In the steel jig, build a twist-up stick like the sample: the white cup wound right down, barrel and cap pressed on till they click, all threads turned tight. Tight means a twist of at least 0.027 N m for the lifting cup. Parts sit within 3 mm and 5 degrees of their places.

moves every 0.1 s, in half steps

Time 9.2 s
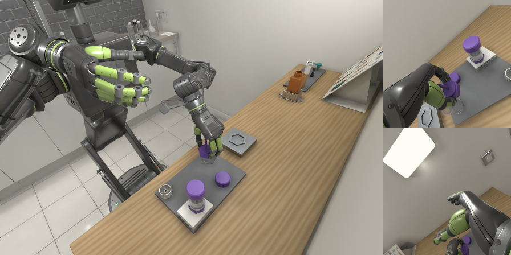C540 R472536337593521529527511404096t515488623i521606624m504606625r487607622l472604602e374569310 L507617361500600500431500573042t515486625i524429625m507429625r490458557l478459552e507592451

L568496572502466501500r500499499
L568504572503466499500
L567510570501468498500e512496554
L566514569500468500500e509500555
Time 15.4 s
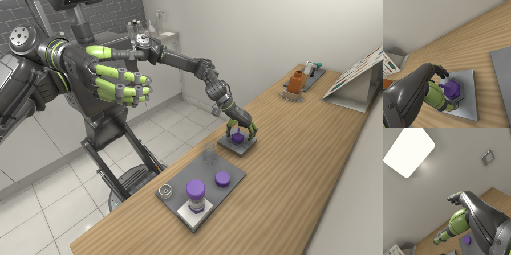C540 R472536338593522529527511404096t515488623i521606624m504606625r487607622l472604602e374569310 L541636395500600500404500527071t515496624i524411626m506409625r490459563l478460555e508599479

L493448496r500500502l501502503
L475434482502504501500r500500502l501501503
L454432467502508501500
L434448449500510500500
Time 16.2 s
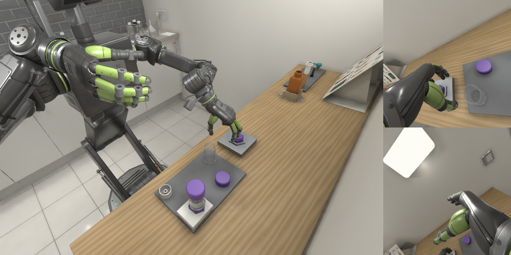C540 R472536337593522529527511404096t515488623i521606624m504606625r487607622l472604602e374569310 L516619375500600500408500539068t515495624i524412625m506411625r490459566l479461559e507595455

L416500435500514500500
L416502435500514500500
L418504436500512500500
L416506435500512500500e475482432
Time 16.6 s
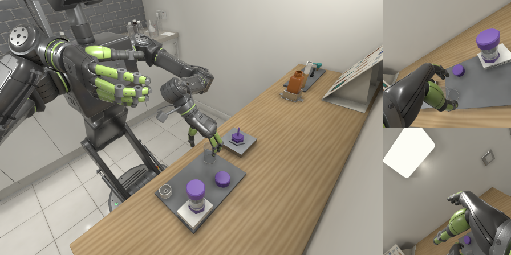C540 R472536337593521529527511404096t515488623i521606624m504606625r487607622l472604602e374569310 L500620362500600501412500547068t515495624i524412625m506411625r490459566l479461559e502596443

L416508435499514502500e482458436
L420510437499512502500e475464437
L419512439500512500500e459488436
L419516439500512500500e450502437
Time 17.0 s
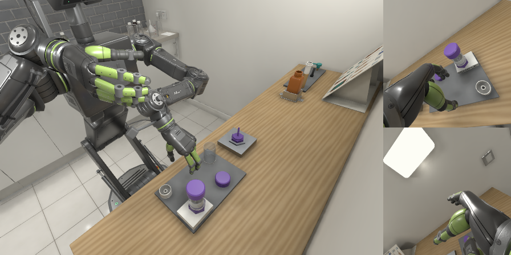C540 R472536337593521529527511404096t515488623i521606624m504606625r487607622l472604602e374569310 L482623347500600501417499556068t515495624i524412625m506411625r490459566l479461559e496590428

L428520444497508501500e455492444
L446526460497506501500e470480459
L466524475e480484474
L484514492e489494487
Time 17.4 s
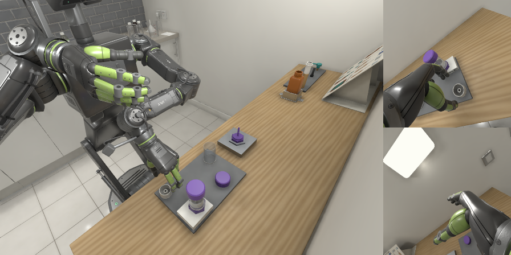C540 R472536337593521529527511404096t515488623i521606624m504606625r487607622l472604602e374569310 L469629337500600501420499560068t515495624i524412625m506411625r490459566l479461559e488587419

hold
hold
hold
hold
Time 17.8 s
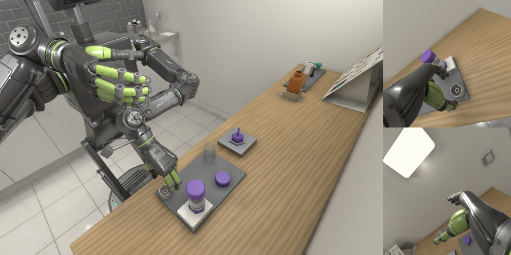C540 R472536337593521529527511404096t515488623i521606624m504606625r487607622l472604602e374569310 L469629337499600500420499560068t515495624i524412625m506411625r490459566l479461559e488587419

L499512502500502500500t500497500i500502500m500502500e501496498
L500528500t500495500i500505500m500505500e503492499
L502536501500502500500t500495500m500505500e498502499
L501536503t500495500i500505500m500505500e496514503
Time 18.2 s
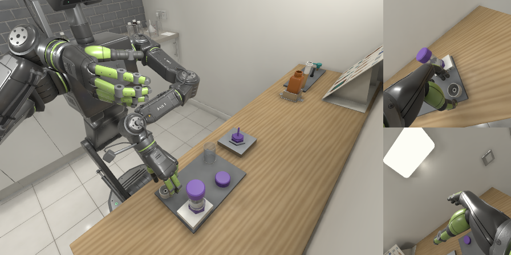C540 R472536337593521529527511404096t515488623i521606624m504606625r487607622l472604602e374569310 L469634336499600501421499561060t515491624i524416625m506415625r490459566l479461559e488587419

L499532502t500495500i500505500m500505500
L499522502i500505500m500505500
L498512504t500496500i500505500m500505500
L500506504t500496500i500505500m500505500
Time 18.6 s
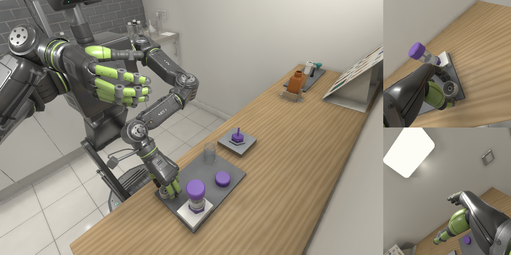C540 R472536337593521529527511404096t515488623i521606624m504606625r487607622l472604602e374569310 L469640336499600501421499561049t515486624i524422625m506421625r490459566l479461559e487590419

L501500503t500496500i500505500m500505500
Lt500496500i500505500m500505500
Lt500496500i500505500m500504500
Lt499496500i500505500m500504500
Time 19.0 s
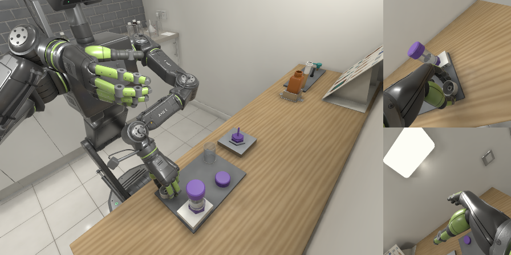C540 R472536337593521529527511404096t515488623i521606624m504606625r487607622l472604602e374569310 L469641336499600501421499561038t515481624i524428626m506428625r490459566l479461559e487590419

Lt499500500i500503500m500504500
Lt500501500i499500500m500504500
Lt500498500i499502500m501500500
Lt501491499i499504499m500500499r500500499l500499499
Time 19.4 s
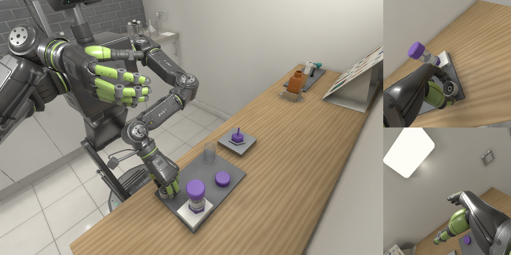C540 R472536337593521529527511404096t515488623i521606624m504606625r487607622l472604602e374569310 L469641336499600501421499561037t515483625i523430626m506431625r490459566l479461559e487590419

L500494504t501487498i500506499m500502499r500500497l501499498
L505474507500494500500t501487498i500507499m499505499l501500497
L515452515502484501500r500500497l501500497
L537442533502470501500t501488498i499508498m500506499r500500497e520460504
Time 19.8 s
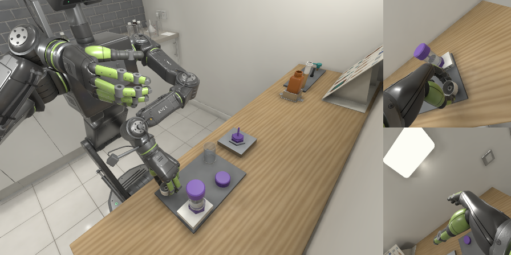C540 R472536337593521529527511404096t515488623i521606624m504606625r487607622l472604602e374569310 L470636338499600501417498556034t515479624i524430626m506431625r490459563l479461556e488588419

L559442551500458500500r500500497l500500498e535450516
L571448562500448500500r500500497l500500498e534466525
L577456568500440500500e532468526
L579462569501436498500m500504498r500499497l500499498e529454522
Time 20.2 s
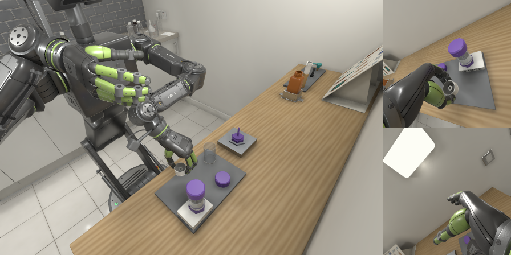C540 R472536338593521529527511404096t515488623i521606624m504606625r487607622l472604602e374569310 L485625350498600500402498522034t515480624i524430626m506431625r490460559l479461554e496579424

L579466569503436499500e530436525
L578470566503434499500e525434525
L576472565501434498500r499499498l500499499e522440523
L575472567501434498500e516442525
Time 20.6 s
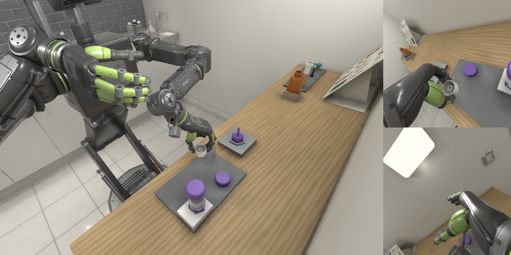C540 R472536337593521529527511404096t515488623i521606624m504606625r487607622l472604602e374569310 L504617366499600499406499467034t515480624i524430626m506431625r490458557l478459552e503563432

L575474567502436501500e514442525
L577478568502436501500e510448523
L581478570501436498500e507450524
L581478570501438498500e504452522
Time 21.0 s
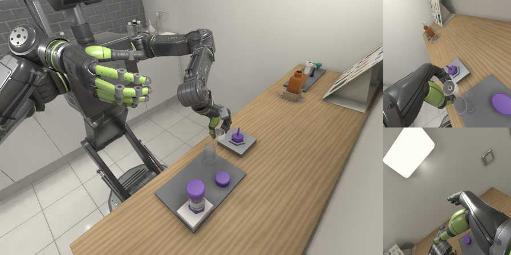C540 R472536337593521529527511404096t515488623i521606624m504606625r487607622l472604602e374569310 L519613379499600499428499430034t515480624i524430626m506431625r490458556l478459551e505554436

L581486570501442498500e501458519
L579496569500448500500e506480519
L573508563500454500500e511510517
L549526544502470501500e508524506
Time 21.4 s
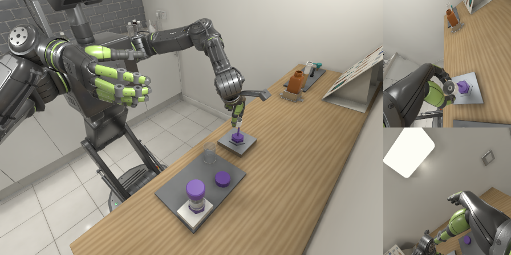C540 R472536337593521529527511404096t515488623i521606624m504606625r487607622l472604602e374569310 L536613393499600499462499407034t515480624i524430626m506431625r490458556l478459551e506549442

L524536524501486498500
L506524510501496498500
L498506504
L497498501500500500500
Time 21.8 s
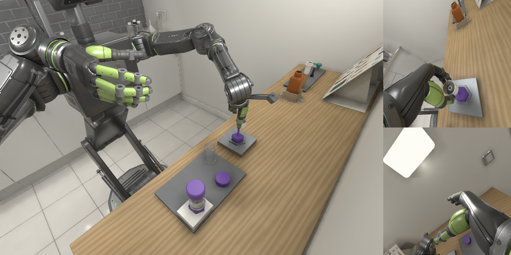C540 R472536337593522529527511404096t515488623i521606624m504606625r487607622l472604602e374569310 L540618396500600499468499405034t515480624i524430626m506431625r490458556l478459551e507552442

hold
hold
L496500500
L492500498
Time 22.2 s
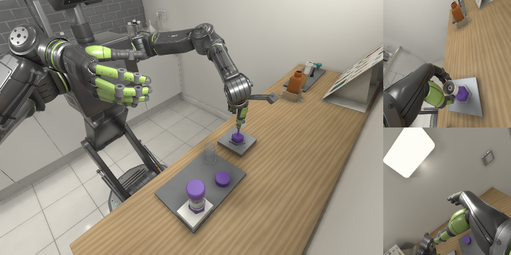C540 R472536338593521529527511404096t515488623i521606624m504606625r487607622l472604602e374569310 L539618396500600499468499405034t515480624i524430626m506431625r490458556l478459551e507553441

L492502498
L494504499t502487497i498508498m500503499r500499499l500499499
L497504501
L499504502
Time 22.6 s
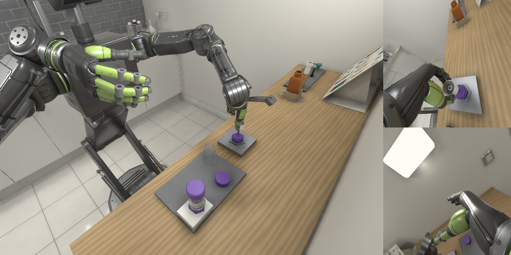C540 R472536337593521529527511404096t515488623i521606624m504606625r487607622l472604602e374569310 L538620395499600500468499405034t515479624i523430626m506431625r490457556l478458551e507553441

L499508502
L499508502
L499508502
L498508504
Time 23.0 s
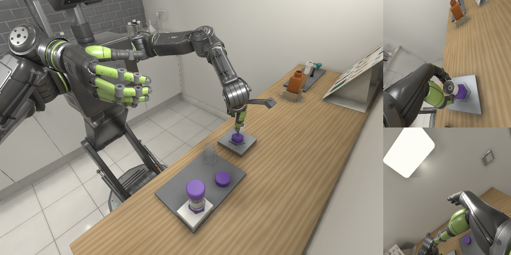C540 R472536338593521529527511404096t515488623i521606624m504606625r487607622l472604602e374569310 L538622395500600500468499405034t515479624i523430626m506431625r490457555l478458551e507554440

L498510504
L500508504
L499498502
hold
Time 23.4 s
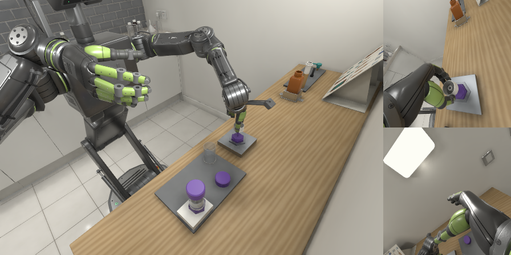C540 R472536338593521529527511404096t515488623i521606624m504606625r487607622l472604602e374569310 L538622395500600500468499405034t515479624i523430625m506431625r490457555l478458551e507555440

hold
hold
hold
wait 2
L501498503500510500500
